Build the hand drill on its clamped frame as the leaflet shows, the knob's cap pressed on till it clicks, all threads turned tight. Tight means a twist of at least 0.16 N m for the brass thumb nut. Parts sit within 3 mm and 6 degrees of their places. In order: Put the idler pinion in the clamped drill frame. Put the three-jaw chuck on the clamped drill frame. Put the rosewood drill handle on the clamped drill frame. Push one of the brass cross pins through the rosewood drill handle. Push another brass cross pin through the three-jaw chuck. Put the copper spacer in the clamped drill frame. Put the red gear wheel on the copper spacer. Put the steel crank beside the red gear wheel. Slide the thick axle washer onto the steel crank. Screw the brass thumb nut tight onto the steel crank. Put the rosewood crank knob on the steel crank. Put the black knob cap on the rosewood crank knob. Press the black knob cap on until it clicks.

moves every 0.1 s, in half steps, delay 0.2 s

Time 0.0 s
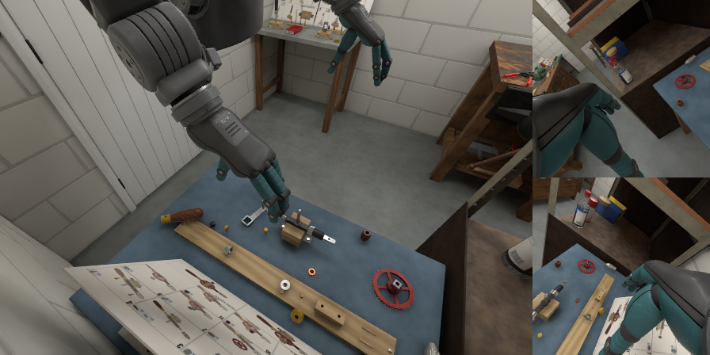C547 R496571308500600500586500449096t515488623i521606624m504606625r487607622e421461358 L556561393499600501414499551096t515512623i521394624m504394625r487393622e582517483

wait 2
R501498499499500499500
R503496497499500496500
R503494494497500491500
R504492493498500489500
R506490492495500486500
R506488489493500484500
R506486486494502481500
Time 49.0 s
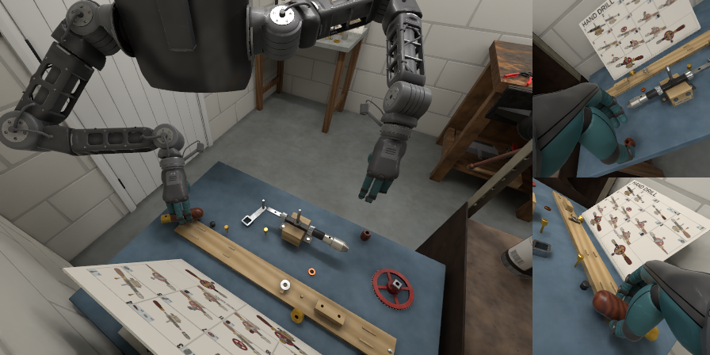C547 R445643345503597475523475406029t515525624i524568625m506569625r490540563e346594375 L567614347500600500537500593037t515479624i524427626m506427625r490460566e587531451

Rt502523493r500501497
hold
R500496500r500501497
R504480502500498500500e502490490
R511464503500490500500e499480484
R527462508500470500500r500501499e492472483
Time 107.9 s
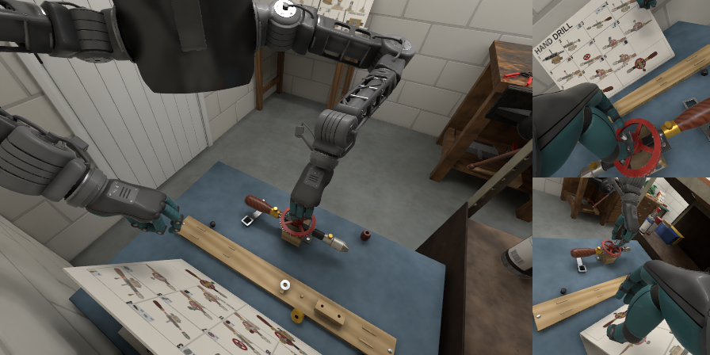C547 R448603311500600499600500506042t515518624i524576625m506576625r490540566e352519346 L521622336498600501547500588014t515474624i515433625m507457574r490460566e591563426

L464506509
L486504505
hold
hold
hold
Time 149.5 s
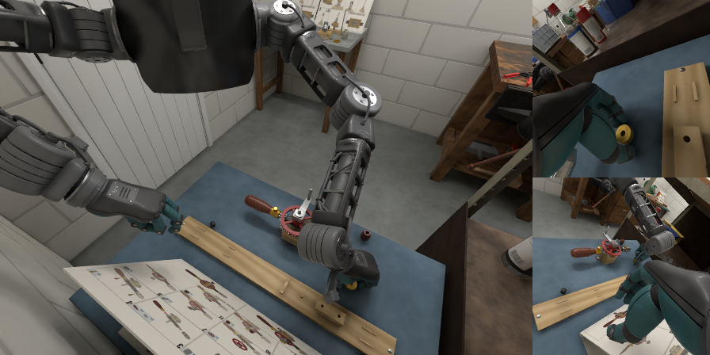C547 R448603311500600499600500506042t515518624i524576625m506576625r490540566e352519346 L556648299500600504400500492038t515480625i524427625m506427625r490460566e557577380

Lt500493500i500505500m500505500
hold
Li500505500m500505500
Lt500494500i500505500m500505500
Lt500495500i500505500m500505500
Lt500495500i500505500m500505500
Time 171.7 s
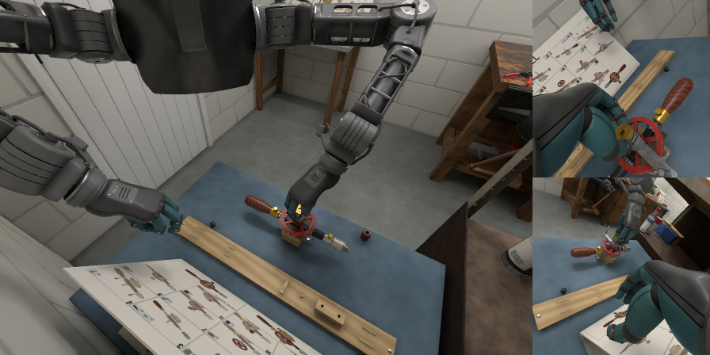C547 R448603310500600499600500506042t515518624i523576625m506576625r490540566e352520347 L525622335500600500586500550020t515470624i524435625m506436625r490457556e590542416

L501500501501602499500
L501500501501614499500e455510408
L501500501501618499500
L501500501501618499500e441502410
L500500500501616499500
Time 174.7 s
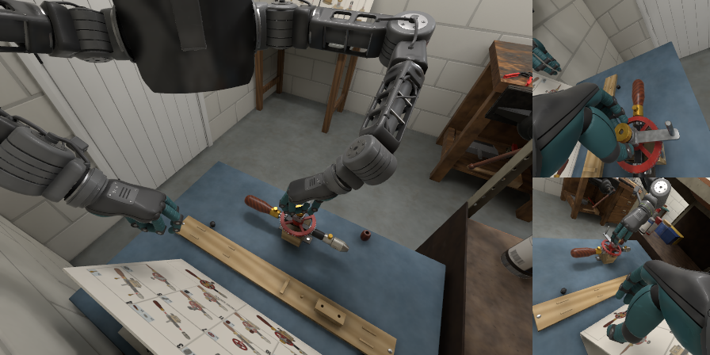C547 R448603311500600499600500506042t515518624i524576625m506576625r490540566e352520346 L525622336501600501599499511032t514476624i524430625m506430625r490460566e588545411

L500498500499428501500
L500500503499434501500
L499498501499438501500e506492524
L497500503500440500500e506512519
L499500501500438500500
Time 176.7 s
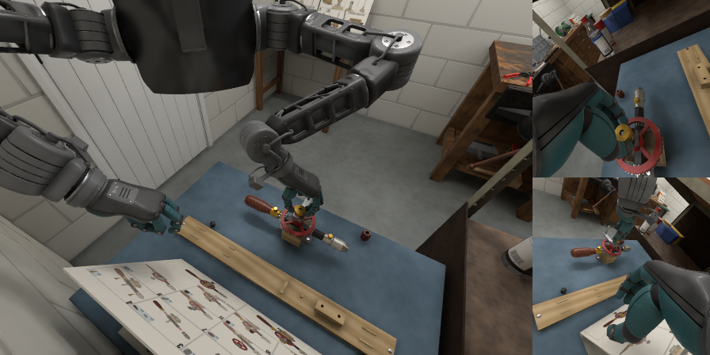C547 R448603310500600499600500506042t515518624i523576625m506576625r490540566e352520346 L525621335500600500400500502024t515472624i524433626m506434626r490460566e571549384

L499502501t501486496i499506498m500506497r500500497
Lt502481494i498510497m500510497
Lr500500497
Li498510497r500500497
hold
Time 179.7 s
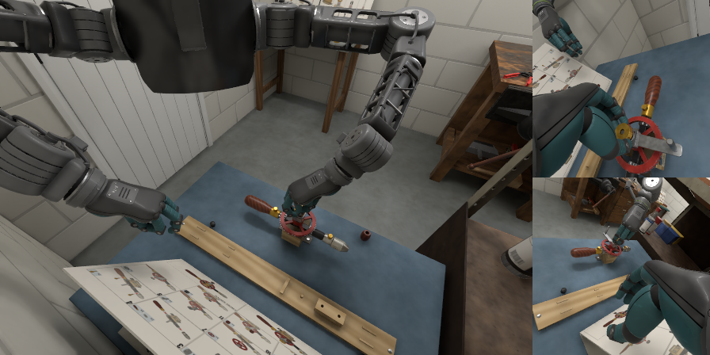C547 R448603311500600499600500506042t515518624i524576625m506576625r490540566e352519346 L525622335500600499600500501020t514469624i524433625m506434625r490457556e586546406

L499500501501616499500
L499500501500616497500e439494423
L500500503500616497500
L500500503500618497500e444486443
L500500503501618499500
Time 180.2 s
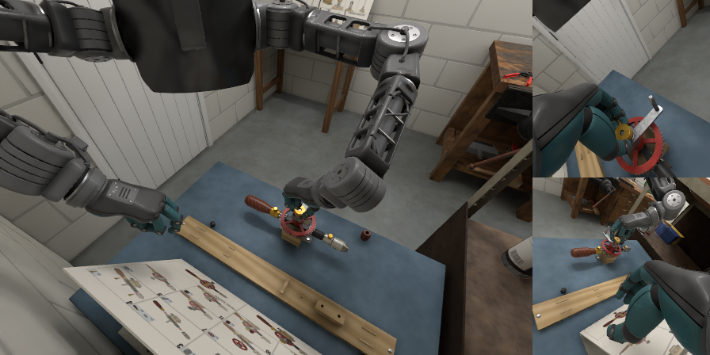C547 R448603310500600499600500506042t515518624i524576625m506576625r490540566e352520346 L525622335499600500551500414020t514470624i524435625m506435625r490457556e571546385

L501500501500612497500t503485496i499507498m500506498e463480469
L501500501499574499500t501494498i500503499m500502499
L501500501500530500500t500501500i500499500m500499500
Lt499503500i500497500m500497500
Lt499503500i500495500m500495500
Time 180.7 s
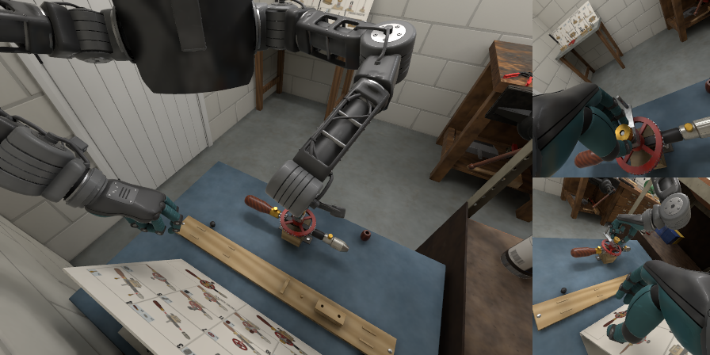C547 R448603311500600499600500506042t515518624i524576625m506576625r490540566e352520346 L525622335499600500470500405021t515471624i524435625m506436625r490457556e564543378

L500500500
Li500499500
Lt501501500m500498500r500501503
L500500500500494500500t501501500i500500501r500502506
L500500500500458500500i500499500r500503507
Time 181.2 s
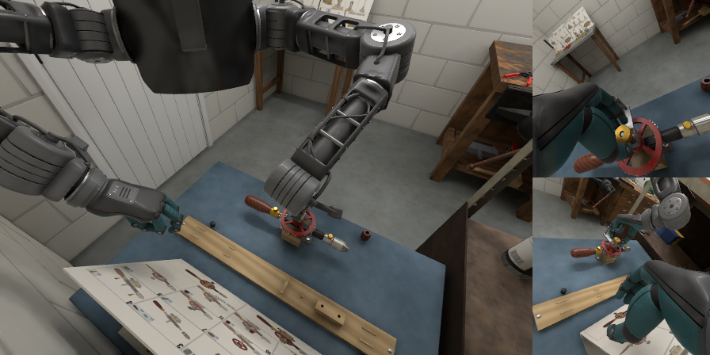C547 R448603311500600499600500506042t515518624i524576625m506576625r490540566e352520346 L525622335499600501468500405029t513475624i524430625m506431625r490457556e563543378

L500500500500414500500i500499500r500502506e525512521
L503500500500390500500r500501504
Re500498500 L503500500500384500500e548510546
L501502501501384501500
L501500501500382503500r500500501e561504569
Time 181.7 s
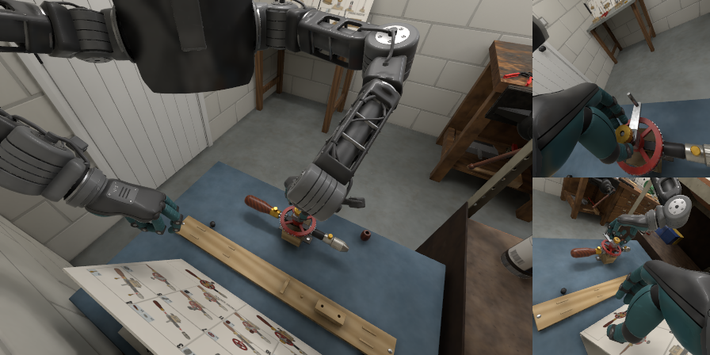C547 R448603311500600499600500506042t515518624i524576625m506576625r490540566e352520346 L525622335500600500518500402031t514476624i524430625m506430625r490460565e568546381

L503498500500382503500
Re503498500 L503498500500384503500e558494588
L501502501499384501500
L500500503499384501500e545488592
L500498503499398501500
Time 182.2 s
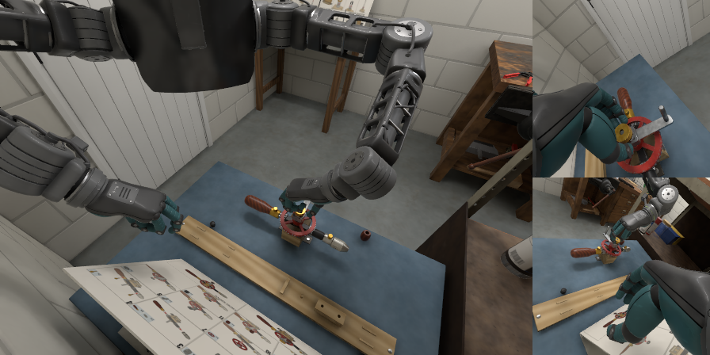C547 R448604311500600499600500506042t515518624i524576625m506576625r490540566e352519346 L525622335500600500594500466031t514476624i524430625m506430625r490460566e582547399

L499498501499412501500e519470556
L499500501499420501500
L500498500499428501500
L500498503500436503500
L497500503501440501500e508508523
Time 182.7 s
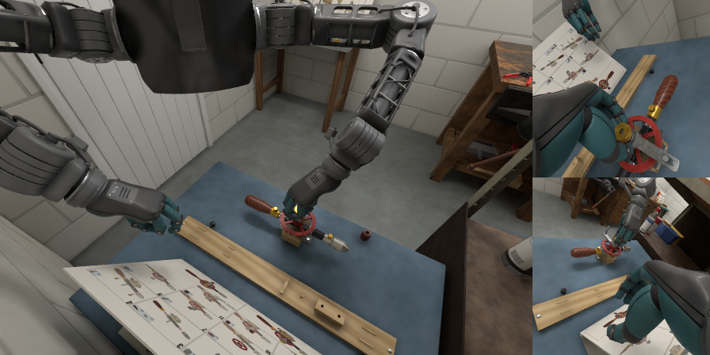C547 R448603311500600499600500506042t515518624i524576625m506576625r490540566e352519347 L525622336501600500586499551031t514476624i524430625m506430625r490460566e590541417

L497500503500440500500
L500502500500438500500e504526510
L500498497500434500500
L501500499500432500500
L499498499497426500500
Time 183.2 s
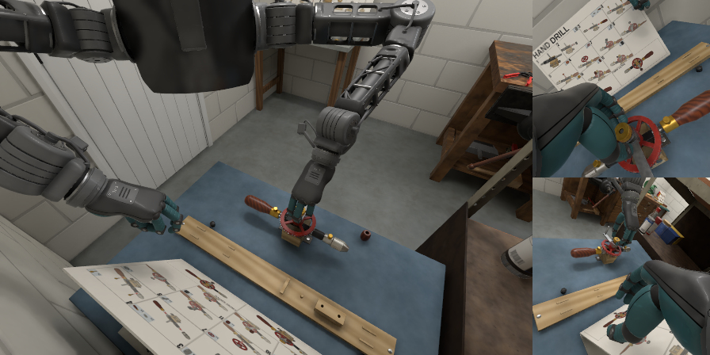C547 R448603311500600499600500506042t515518624i524576625m506576625r490540566e352519346 L525622336500600501541499591031t514476624i524430625m506429625r490460566e591544422

L499500499499412501500e486504450
Re497502500 L496500498500400500500
L497498497500392500500e462506404
L497502500500386500500
L499498499500382500500e442510393
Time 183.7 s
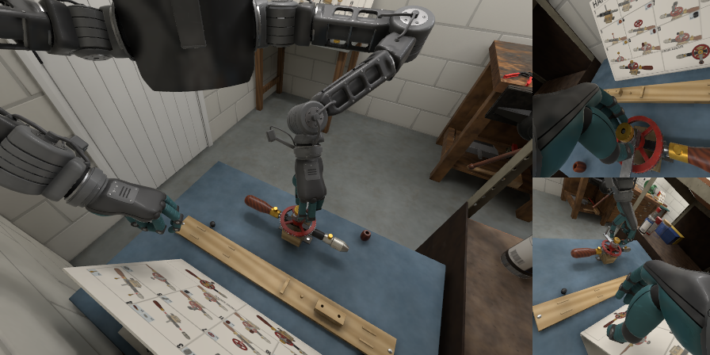C547 R448604310500600499600500506042t515518624i523576625m506576625r490540566e352519346 L525622336499600501466499594031t514476624i524430625m506430625r490460566e587546408

L499504499503382500500t501500500
L499500499503382500500t501494499i500503499m500503499r500500499e436522417
L497500503504396499500t500496500i500504500m500504500r500499500e443506433
L499500501503440497500r500499500
L500500500501478499500t500503501i500503501m500503501r500500501
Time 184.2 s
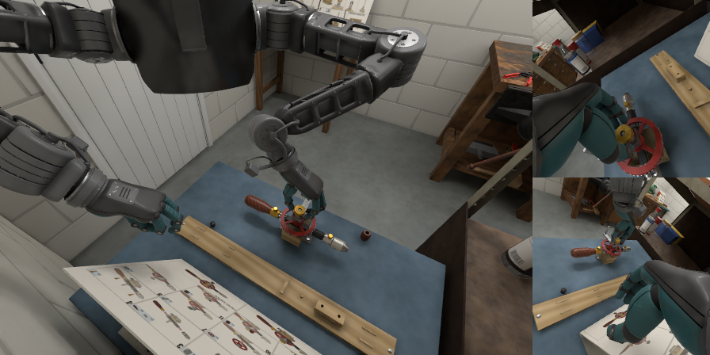C547 R448603311500600499600500506042t515518624i524576625m506576625r490540566e352519346 L525622336499600500402499518028t515474624i524431625m506431624r490460566e572550386

Li500504500m500504500
L500500500i500505500m500504500
Li500501500m500505500
Lt501497500i500501500m500501500
Lt501489498i499505499m500503499r500500498
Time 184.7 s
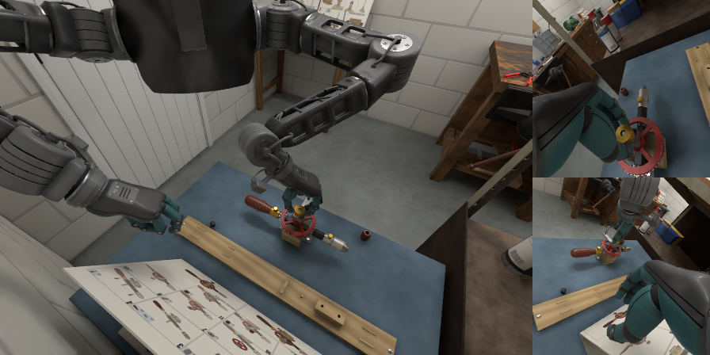C547 R448603311500600499600500506042t515518624i524576625m506576625r490540566e352520346 L525622336500600500400500501025t515476625i524435626m506437626r490460567e571550384

Lt502482495i498508497m500506496r500500497
Lt502480494i498510497m499509496
Lr500500497
Lt502481495i499512497m499510497r500500497
Lt502482495
Lt501488497i499509498m500507498r500500497
hold
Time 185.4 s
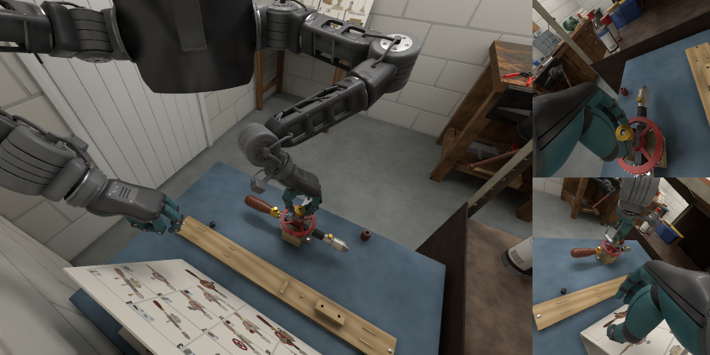C547 R448603311500600499600500506042t515518624i524576625m506576625r490540566e352520346 L525622336500600501400500501020t514472624i524436626m505437625r490460562e571550384

L499500499500514500500r500499497
L499500499501556501500t502487496r500499497e520480522
L499498499501594501500
L500498500500612500500t502485496i498509497r500499498e556466569
L500500500497614500500t501483495i498510496m500508496
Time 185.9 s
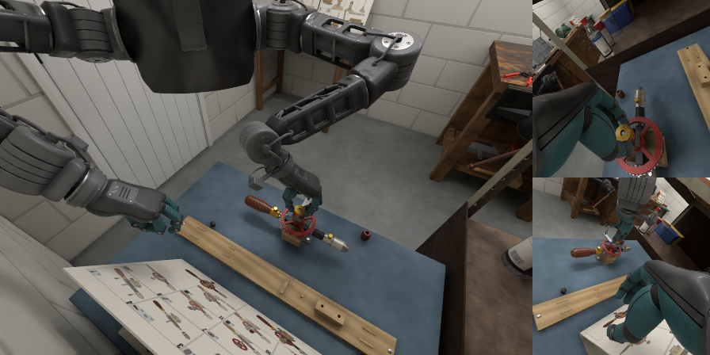C547 R448603311500600499600500506042t515518624i524576625m506576625r490540566e352520346 L525622336500600501401499517020t514472624i524436626m505438625r490459558e573548386

L500500500499614501500t501481495i498512496r500499499
L499498501500612500500m500508496r500499499
L499498501500610500500e540492596
Re498506504 L499500501499604501500e530486579
L500498503500590503500
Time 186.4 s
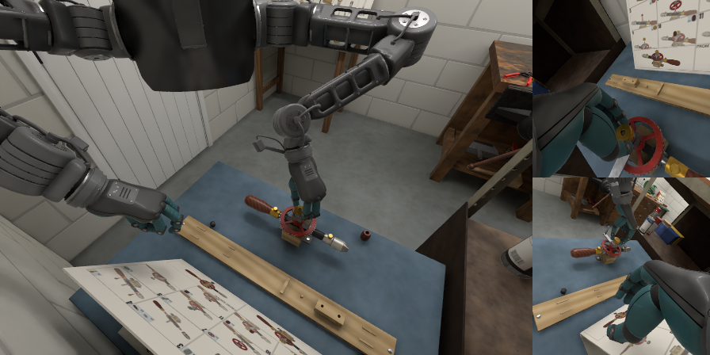C547 R448603311500600499600500506042t515518624i524576625m506576625r490540566e352519346 L525622336500600502471499596020t515471624i524436626m505438625r490457556e588543412

L500500503501576501500e509480533
L500500503501568501500
L500500503500564500500
L500500503500560500500
L501500501501556501500e499504493
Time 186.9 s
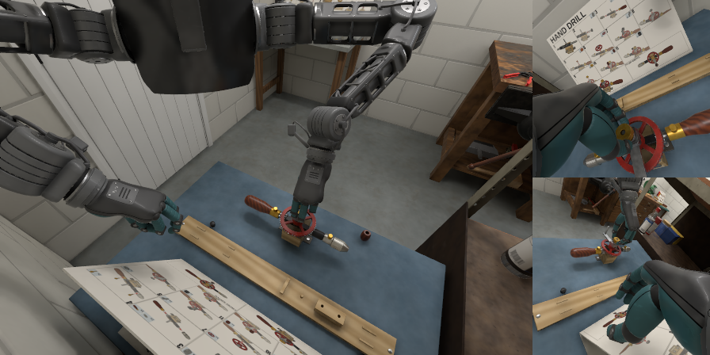C547 R448603310500600499600500506042t515518624i524576625m506576625r490540566e352520347 L525622336500600501538499593019t515471624i524435626m505437625r490457555e591540420

L501500501501556501500t500484495i498514496m500510496e502524496
L500500503503560500500
L500500503503566500500
L501500501503572500500
L501500501501582501500
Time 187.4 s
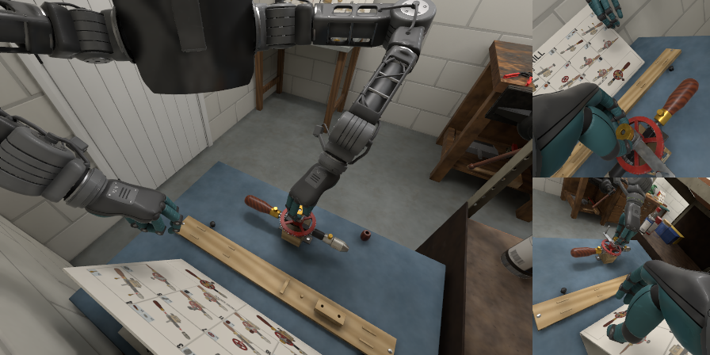C547 R448604311500600499600500506042t515518624i524576625m506576625r490540566e352520347 L525622335500600500579500561019t515470624i524435626m505437625r490457555e590542419

L501500501501598499500
L501500501501610499500e462512415
L501500501503614500500
L501500501503614500500e445504409
L501500501501616499500
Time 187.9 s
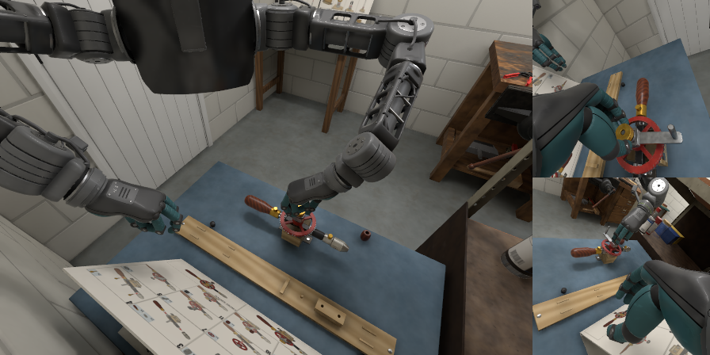C547 R448603311500600499600500506042t515518624i524576625m506576625r490540566e352520347 L525622335500600499599500487019t514471624i524435626m505437625r490457555e585547405

L501500501501616499500e439498423
L501500501501614499500
L501500501500614497500t501488497i499510497m501507498e445488444
L500500500500614497500t501489497
L501498499500594497500t501493499i499505499m500503499
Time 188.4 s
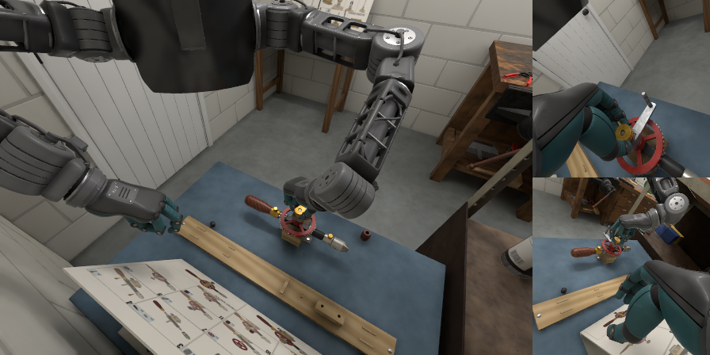C547 R448603311500600499600500506042t515518624i524576625m506576625r490540566e352519346 L525622335498600500531501405020t513471624i523436626m505437625r490457555e568547382

L501498499499550499500t500499500i499500500m499500500
Lt500501500i500498500m499498500
L501500499500500500500t500503500i500496500m500496500
Lt500505499i500493499m500494499r500501502
Lt501505499m501494499r500501505
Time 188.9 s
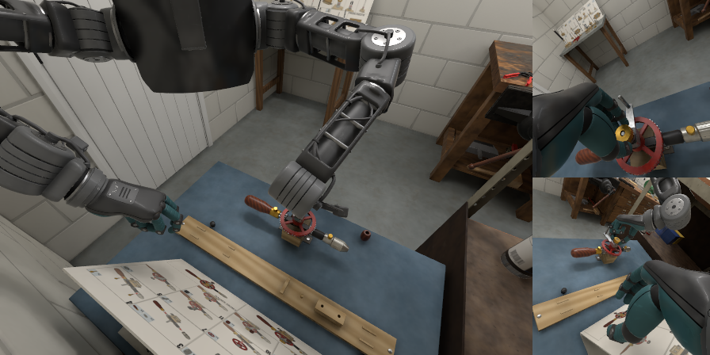C547 R448603311500600499600500506042t515518624i523576625m506576625r490540566e352519346 L525622335499600501478500403023t513473625i523435626m505436626r490457555e564545378

Lt501502500i500497500m501496500r500501505
Lr500501505
L500500500500482500500i500501500r500501505e504496504
L500500500500442500500t501499500m500501500r500501505
L503500500500410500500e533510527
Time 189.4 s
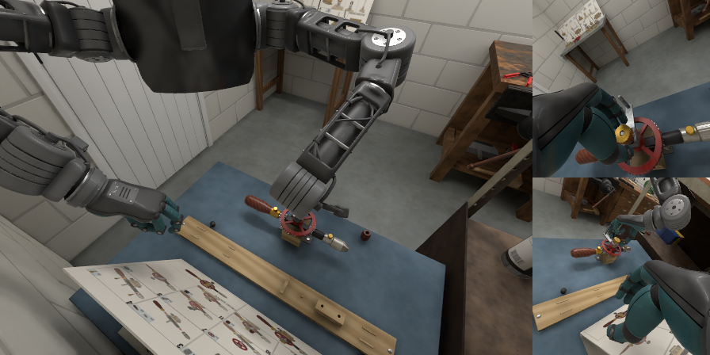C547 R448603311500600499600500506042t515518624i524576625m506576625r490540566e352519346 L525622335499600501479501402034t514478624i523429626m506429625r490459561e564545378

L503500500500398500500
L503500500500396500500e549506547
L501502501501394501500
L501498501500394503500e557500567
L501498501500396503500
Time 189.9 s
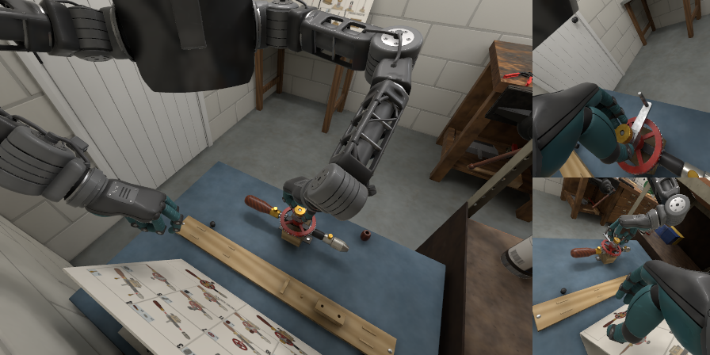C547 R448604311500600499600500506042t515518624i523576625m506576625r490540566e352519346 L525622335500600500557500418032t515477624i523429625m506430625r490459565e575548389

L501498501499396501500e552494580
L500502503500396500500
L500500503500398500500t500498500i500501500m500501500
Re501500501 L500500503499402501500t501492499i500504499m500504499r500500499e531486575
L499498501497416503500t500496500i500505500m500505500r500500501
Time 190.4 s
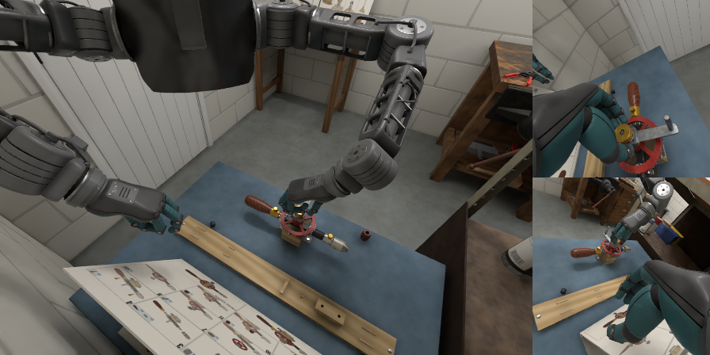C547 R448603311500600499600500506042t515518624i523576625m506576625r490540566e352519346 L525622335501600501600499497032t515477624i523429625m506430625r490459565e587547408

L499498501497450503500t500497500m500501500
Lt500498500i500498500m500499500
L501500499500498500500
Lt500499500
Lt500495499i500506499m500504499r500500499
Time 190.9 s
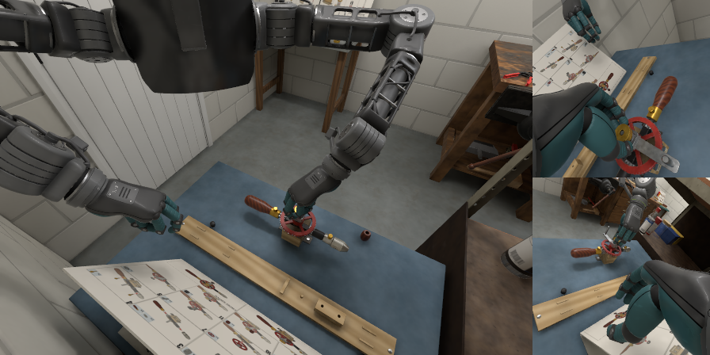C547 R448603311500600499600500506042t515518624i524576625m506576625r490540566e352519346 L525622336499600500590500544025t515472624i523432625m506432625r490459566e590544417

Lt501488497i499510499m500508498r500500497
Lt502483495i499512498m500510497
Lt501485495i499508498m500507497r500500497
Lt502484495i499509498m499507498r500500497
Lr500500497
